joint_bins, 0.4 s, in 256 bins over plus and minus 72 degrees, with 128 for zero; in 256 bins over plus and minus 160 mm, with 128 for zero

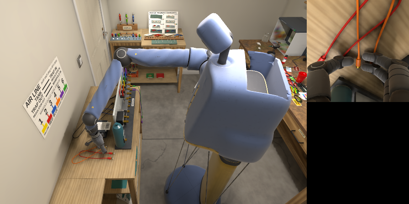R joints 93 -9 -127 77 -58 14 -144, 725 203 859, -6 -7 -100, 78 -62 0, 19, tips 0 -21 158, 15 20 160, -15 20 160. Torso joints 838. Base. Camera 143 859 2076, 21 -70 -69, -96 -28 0

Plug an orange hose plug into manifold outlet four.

128 126 128 130 129 127 126 34 128 128 128 128 128 128 128 128 128 128 128 128 128
